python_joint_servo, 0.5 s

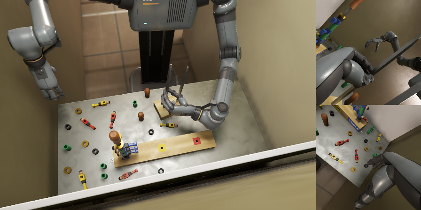R joints -46 70 46 136 79 -85 8, 325 -459 249, -37 -13 -92, 91 15 -39, 96, tips 17 -13 122, 29 106 123, 6 107 125, -18 107 121. L joints 22 24 -22 92 123 -90 9, 398 -6 230, -91 -42 -1, -42 91 -6, 4, tips 16 -36 123, 24 -57 125, 6 -56 123, -13 -41 58. Torso joints 616. Camera 770 -117 949, -40 8 -91, 10 99 4
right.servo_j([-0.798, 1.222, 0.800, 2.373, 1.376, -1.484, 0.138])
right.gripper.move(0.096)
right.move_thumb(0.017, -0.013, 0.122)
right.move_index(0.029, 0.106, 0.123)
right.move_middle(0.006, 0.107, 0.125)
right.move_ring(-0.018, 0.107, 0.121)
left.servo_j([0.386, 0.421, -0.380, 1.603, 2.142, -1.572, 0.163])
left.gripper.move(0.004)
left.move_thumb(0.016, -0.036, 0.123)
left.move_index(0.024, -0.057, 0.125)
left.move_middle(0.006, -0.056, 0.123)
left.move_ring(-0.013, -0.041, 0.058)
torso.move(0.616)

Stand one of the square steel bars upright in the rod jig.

right.servo_j([-0.799, 1.221, 0.801, 2.374, 1.375, -1.484, 0.138])
right.move_index(0.029, 0.106, 0.124)
left.servo_j([0.209, 0.463, -0.315, 1.831, 2.035, -1.270, 0.233])
left.gripper.move(0.000)
left.move_thumb(0.020, -0.055, 0.116)
left.move_index(0.023, -0.045, 0.120)
left.move_middle(0.006, -0.049, 0.120)
